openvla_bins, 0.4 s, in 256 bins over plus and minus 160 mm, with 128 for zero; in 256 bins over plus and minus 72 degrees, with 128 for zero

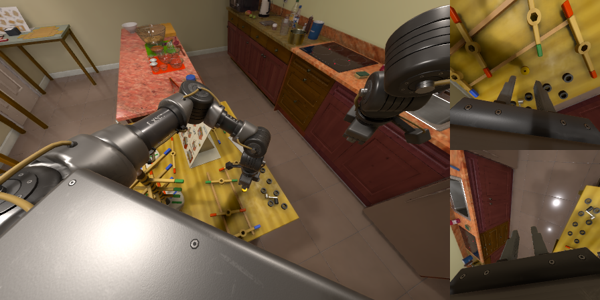R 393 -48 451, 42 28 86, -60 80 3, 26. L 99 154 708, 0 59 81, 40 -74 54, 38. Base. Head 22 54. Camera 757, 0 -59 -81

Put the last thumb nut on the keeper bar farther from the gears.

128 128 128 128 128 128 60 128 131 131 128 127 127 89 128 128 128 128 128
